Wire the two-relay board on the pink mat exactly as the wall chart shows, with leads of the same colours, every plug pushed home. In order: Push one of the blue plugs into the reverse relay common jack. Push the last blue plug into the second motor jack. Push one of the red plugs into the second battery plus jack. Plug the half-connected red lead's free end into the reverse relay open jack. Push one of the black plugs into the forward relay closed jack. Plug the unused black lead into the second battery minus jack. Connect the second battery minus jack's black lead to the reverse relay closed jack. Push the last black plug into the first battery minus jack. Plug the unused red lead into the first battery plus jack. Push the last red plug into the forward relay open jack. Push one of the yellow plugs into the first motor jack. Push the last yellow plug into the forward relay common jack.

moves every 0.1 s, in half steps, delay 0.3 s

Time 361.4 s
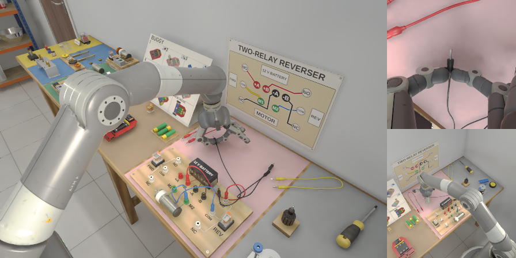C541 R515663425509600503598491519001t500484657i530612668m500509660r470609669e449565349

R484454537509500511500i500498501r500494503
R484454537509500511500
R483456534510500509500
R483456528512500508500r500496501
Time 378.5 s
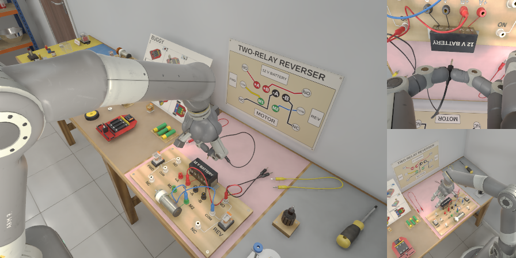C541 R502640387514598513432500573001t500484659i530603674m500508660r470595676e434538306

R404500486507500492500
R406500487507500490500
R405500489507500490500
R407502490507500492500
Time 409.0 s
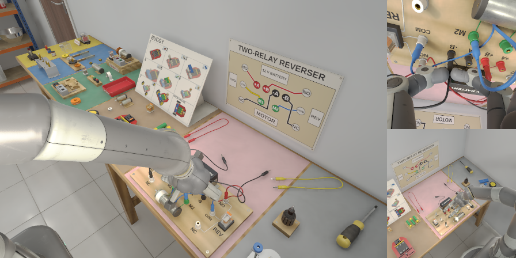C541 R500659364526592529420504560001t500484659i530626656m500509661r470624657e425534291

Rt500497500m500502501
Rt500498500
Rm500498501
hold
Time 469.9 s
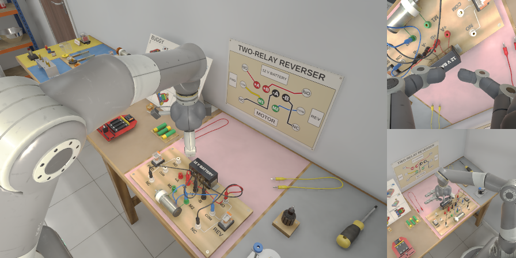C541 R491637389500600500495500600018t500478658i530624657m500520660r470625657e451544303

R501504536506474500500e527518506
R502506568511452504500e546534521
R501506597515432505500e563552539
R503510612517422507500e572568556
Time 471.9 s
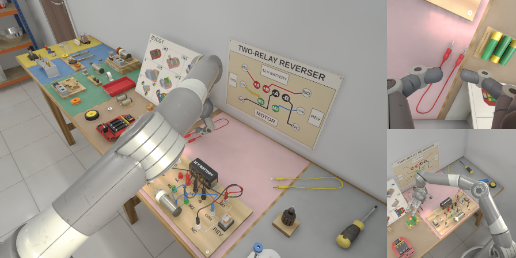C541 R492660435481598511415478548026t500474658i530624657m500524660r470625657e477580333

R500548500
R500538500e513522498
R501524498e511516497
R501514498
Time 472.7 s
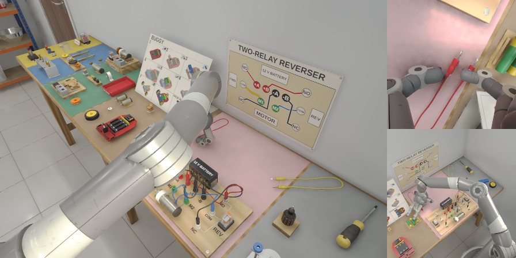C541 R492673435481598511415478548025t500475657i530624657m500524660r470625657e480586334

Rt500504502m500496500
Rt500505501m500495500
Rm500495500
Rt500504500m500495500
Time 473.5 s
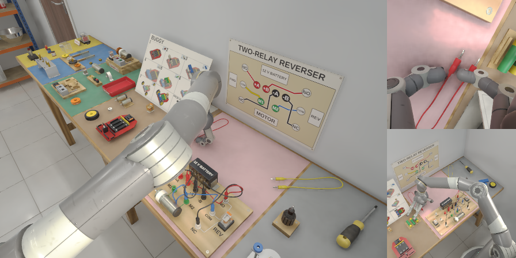C541 R493673434482598511415479548014t500479658i530624657m500517660r470625657e480586334

Rt500505500m500501500
hold
Rt500505500
Rt500505500
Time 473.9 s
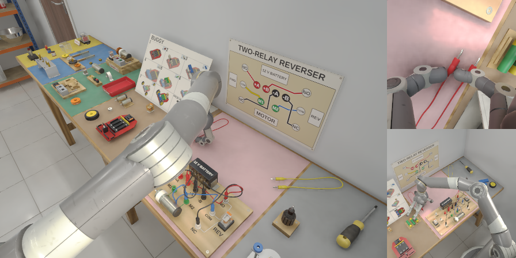C541 R493673435482598511415479548008t500482658i530624657m500514660r470625657e480586334

hold
Rt500500499m500499499
Rt500501499i500499501m500496498r500499501
Rt500502498i500493506m500493497r500496504
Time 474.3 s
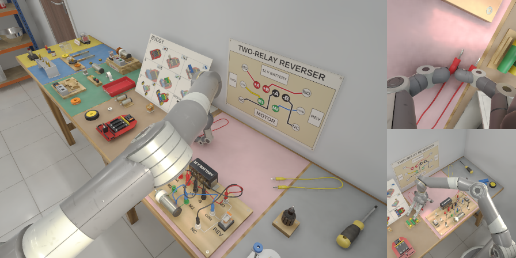C541 R493673435481598511415478548006t500486658i530624657m500515661r470625657e480586334

Rt500504497m500492496r500492507
R498498499i500492506m500494497r500492507
R498490499t500505498i500492506r500492507
R498474499i500492506r500491506
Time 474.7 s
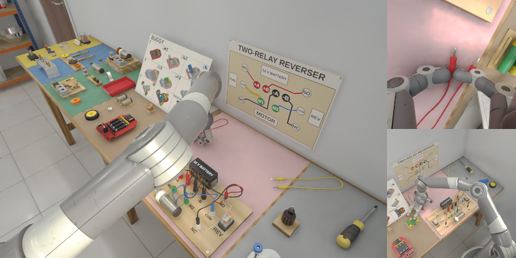C541 R492673435481598511415478548003t500486657i530619661m500512659r470621660e480586334

R501458498i500492505r500493505
R507442492501502498500i500492505m500494497
R512434481501504496500t500505497i500492505r500501499
R525442460505510491500i500492505
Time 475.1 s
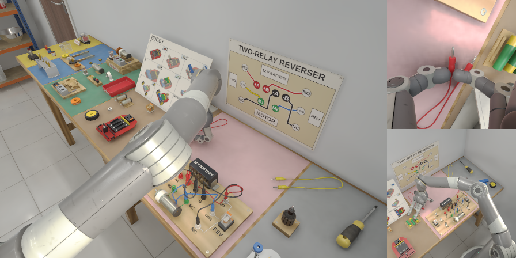C541 R492666434481598511415478548002t500486658i530608669m500512659r470607671e479584333

R540456439507516483500
R553476418509522478500e491438401
R556492409510524474500e484440397
R560500408510524474500
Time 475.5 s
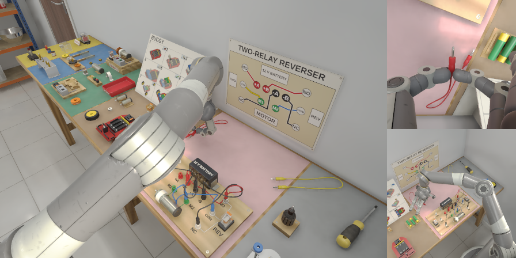C541 R498656426490598516417483554002t500487658i530601674m500512659r470604673e476572322

R557500411508524473500
R548506421506520475500
R536514434504514480500
R517522453502508488500
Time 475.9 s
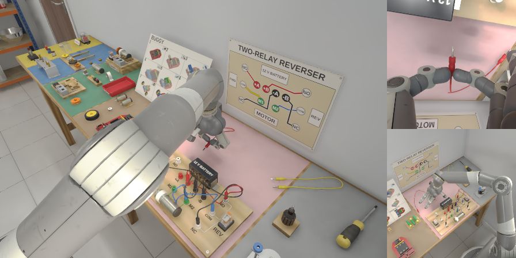C541 R512655406513596523427494568002t500487658i530599675m500512659r470603673e470559302

R499526470500504494500
R490522486
R492516493
Re506504495
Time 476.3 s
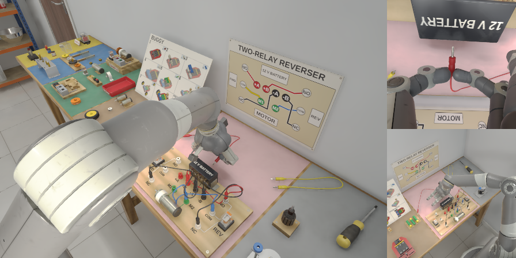C541 R516659396525594524431500573002t500487658i530599675m500512659r470603673e465553296

R499502497
hold
hold
R499496502
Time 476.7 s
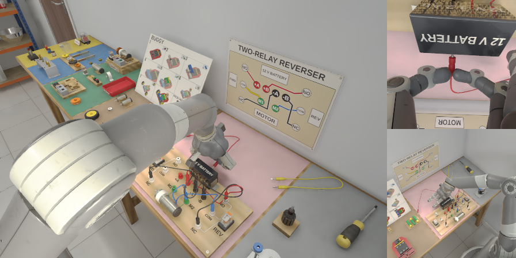C541 R515661394525594524432500573002t500487658i530599675m500512659r470603673e465554295

R498492499
R495486496
R494482494499500502500
R494478492
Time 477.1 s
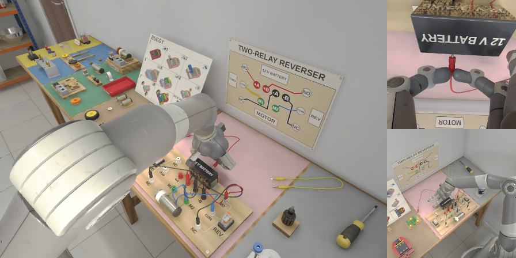C541 R515661394525594524431500573002t500487658i530599675m500512659r470603673e465553295

R492478491497500503500
R487480489494500506500
R487484488491500508500
R488486486491500508500
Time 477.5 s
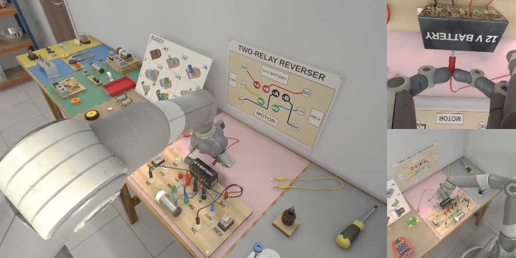C541 R513656393524594523431500573002t500487658i530599675m500512659r470603673e462552293

R487484488491500510500
R485486487491502510500
R485490487493500508500
R488494490494500506500
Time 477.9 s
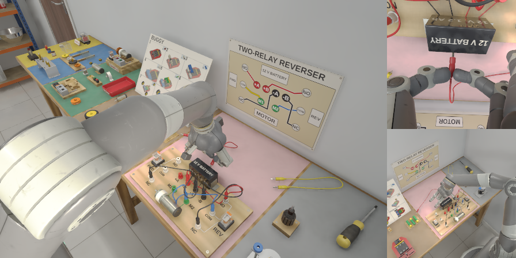C541 R510653390518597517431500573002t500487658i530599675m500512659r470603673e462551293

R494496494
R497500497497500503500i500499500m500494498r500505497
hold
R500500500
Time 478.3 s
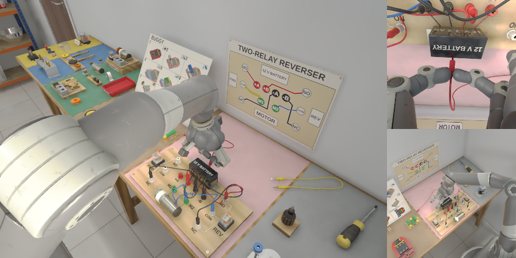C541 R507651387513598512432500573002t500487658i530599675m500512659r470603673e461550293

Rt500505496i500498501
Rt500506497i500497501m500493497
R502496501t500509495i500499500m500487494r500502499
R503492503t500511493m500483490
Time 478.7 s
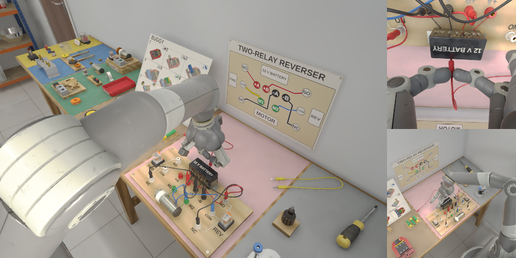C541 R507651387512599512432500573002t500487657i530597675m500513660r470608671e461551294

R503482503i500500499m500482489r500501499
R503472503t500511493i500499500m500481488
R495462503503504499500i500499501r500501499
R485454500503510499500i500499501
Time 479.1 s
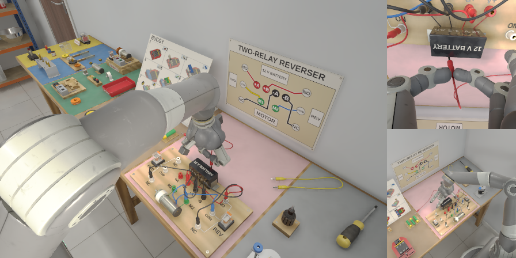C541 R508649388512599512432500573002t500488658i530596675m500513661r470607671e461550294

R466454496503522497500e451468491
R445462495506536494500e427456492
R427476492509550490500e399448502
R414488492511560487500e376446514
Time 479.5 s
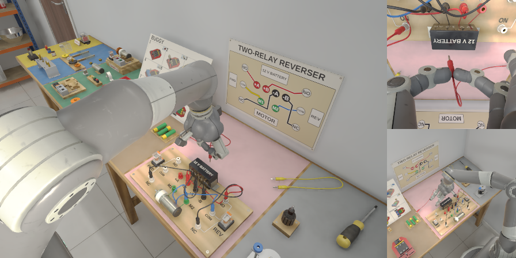C541 R504640388515598513438499579002t500488658i530595676m500513661r470603673e454546293

R417500491508560488500
R429508492506554489500
R453522496505538491500
R473540498504520495500
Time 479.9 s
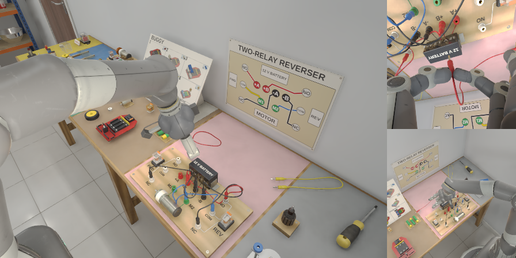C541 R487637386529595510476497597002t500488658i530595676m500513661r470603673e429535295

R490552497
R498556499
R499546502
R499532502
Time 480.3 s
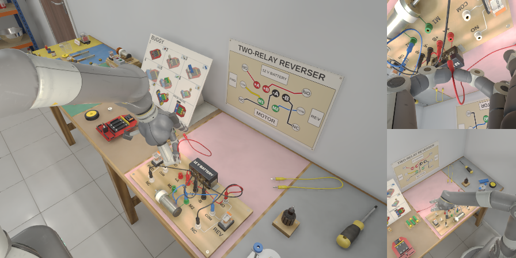C541 R480644385535593506495495600002t500488658i530595676m500513661r470603673e425534299

R500516500500500500500
hold
hold
hold
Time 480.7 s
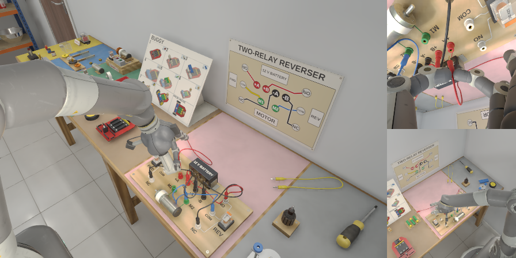C541 R480652385535594506495495600002t500488658i530595676m500513661r470603673e431536300

hold
R501504498506500500500
R501510496513500500500t500517489i500502499m500472479r500506496
R499514496517500499500t500523484m500464469
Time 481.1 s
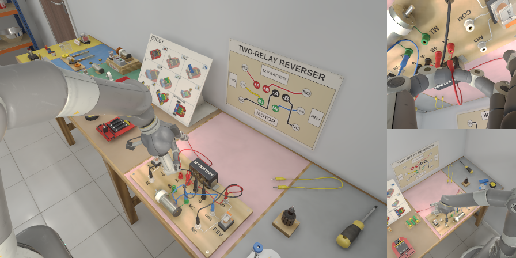C541 R480652385535594507494495600002t500488658i530595676m500513661r470603673e431536300

R501516496517500499500t500523483i500501500m500463468r500505497
R501514498511500499500t500524482i500499500m500462469
R500512500t500525480
R500510500502500501500t500526479m500463469r500501499
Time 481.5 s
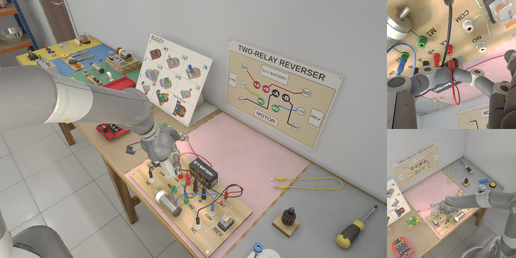C541 R481655385535592517494484599001t500488659i530597675m500512661r470605672e426534298

hold
R501502498
Rr500497502
hold
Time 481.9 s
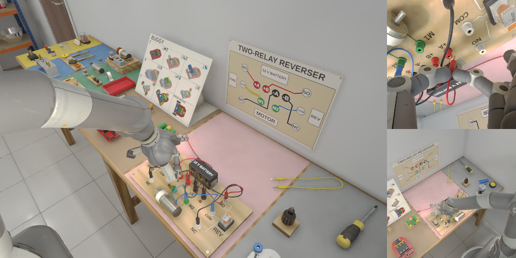C541 R480657385535592519495482598001t500487660i530595676m500512661r470607671e427534298

hold
R500502500
R500506500i500500501r500501499
R500508500
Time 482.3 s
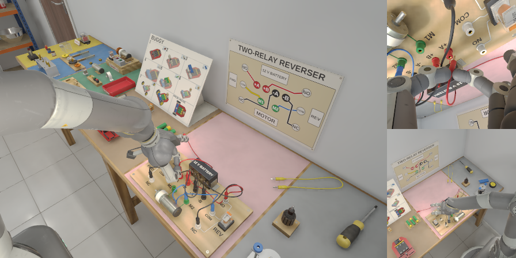C541 R481657385535592519495482598001t500487660i530595676m500512661r470605672e427534298

R499508502r500500499
Ri500499500r500497501
Rr500495502
Rr500494503
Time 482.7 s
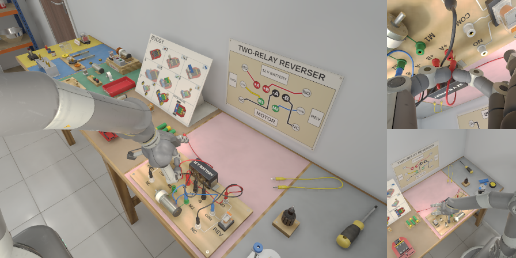C541 R480659385535592519495482598001t500487660i530595676m500512661r470605672e428535299

Rr500493503
hold
R501494498e500500494
R501488498
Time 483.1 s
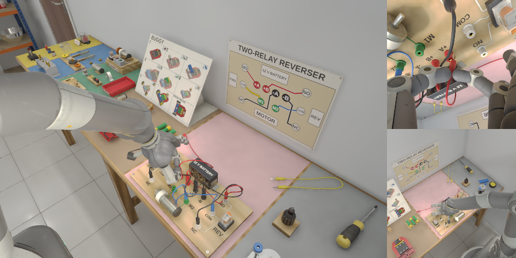C541 R480659385535592519495482598001t500487660i530594676m500512661r470598675e429535299

R500480500496500499500
R499476502492500500500
R499482504481500500500
R501488504473500500500
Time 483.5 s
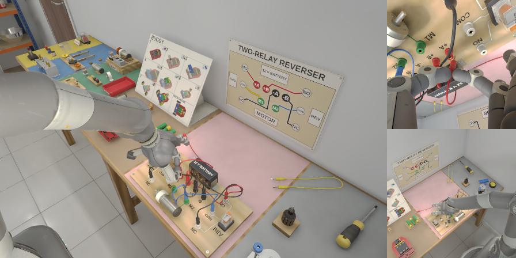C541 R481656385536592518495483598001t500487660i530594676m500512661r470595676e427534298

R500494506469500499500
R499496504467500498500
R499498504473500498500
R501500503484500499500
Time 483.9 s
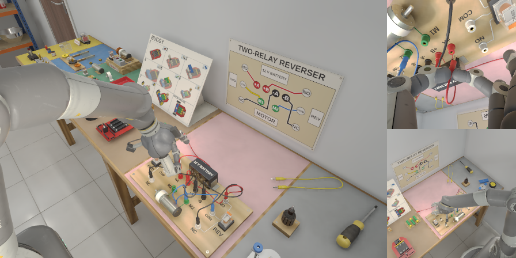C541 R480653385536593499494504600001t500487660i530594676m500512661r470595676e435537302

R500498500
hold
hold
hold
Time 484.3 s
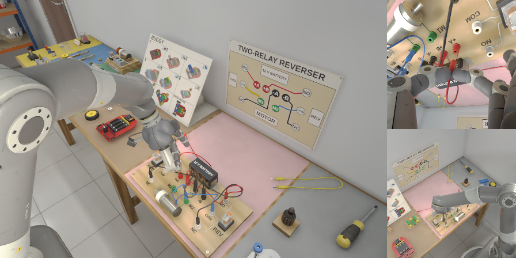C541 R480653385536593489494514599001t500487660i530594676m500512661r470595676e440540308

R500504500498500499500
R499506502
R501510503498500499500
R499512502
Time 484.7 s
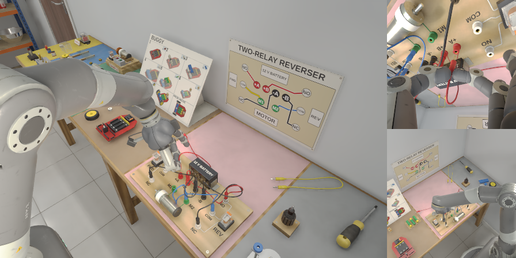C541 R480653385536592488494515599001t500487660i530594676m500512661r470595676e441540309

R500514500
R500512500
R500508500
R500504500
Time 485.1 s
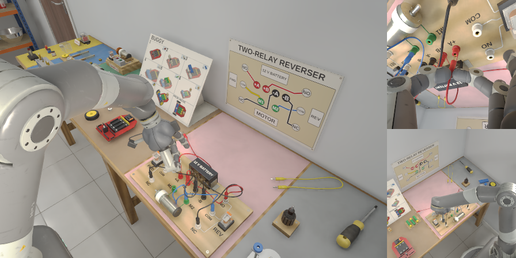C541 R481656386536592487494516599001t500487660i530594676m500512661r470595676e442542310

hold
hold
R500504500
R500508500
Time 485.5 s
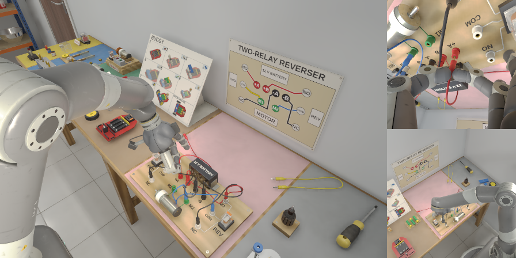C541 R480656386537592487494516599001t500487660i530594676m500512661r470595676e443542311

R500510500
R502510501
hold
hold
hold
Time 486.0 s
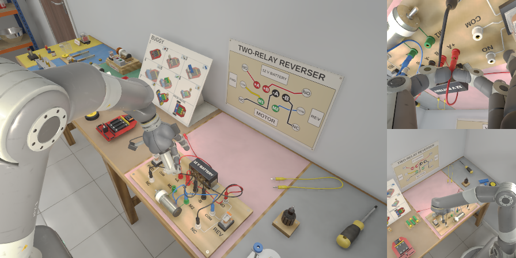C541 R480658386537592487494516599001t500487660i530594676m500512660r470595676e444542311

Rt500525480i500502499m500464471r500501500
Rt500515488i500512494m500476483r500511495
R500502500t500501496i500517491m500495495r500520489
Rt500494498i500522487m500506499r500522486
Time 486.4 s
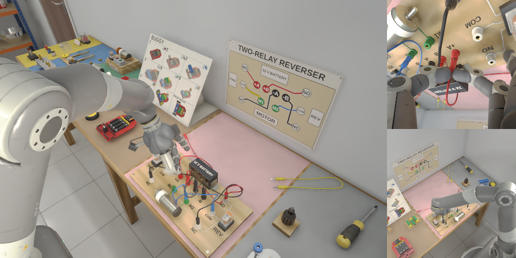C541 R480658386537592487494516599001t500487660i530594676m500512661r470595676e444542311

Rt500493499i500516489m500507500r500519486
Rt500493499i500513490m500508501r500511491
Rt500497500m500503501
hold
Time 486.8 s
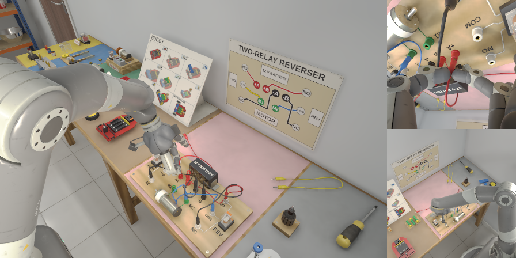C541 R481658386537592488494516599005t500484658i530615665m500513659r470617664e444542311

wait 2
R500498500
R500496500501502504500
R502496501503502509500
R506498500506502521500
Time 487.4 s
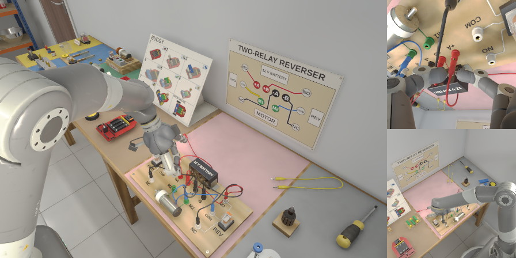C541 R480658386537592488494516599015t500480658i530624657m500518660r470624657e444542311

R509496499511504531500e537512463
R511496497515504538500
R509496497515502538500
R506496500512502529500
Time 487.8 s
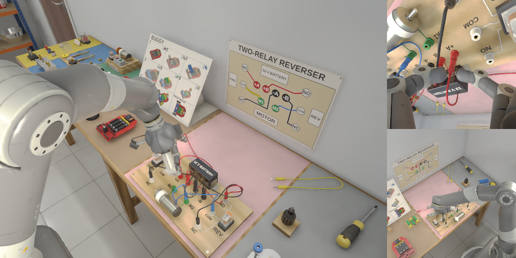C541 R481658386526596490494512599015t500480658i530624657m500518660r470624657e448543306

R504498501507502519500
hold
R502500501
hold
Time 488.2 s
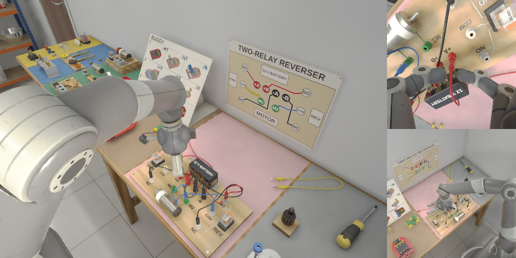C541 R482657386501600500495500600015t500480658i530624657m500518660r470624657e456547299

hold
Rt500506500m500495500
R498498499
Rt500506500m500495500
Rt500504500m500495500
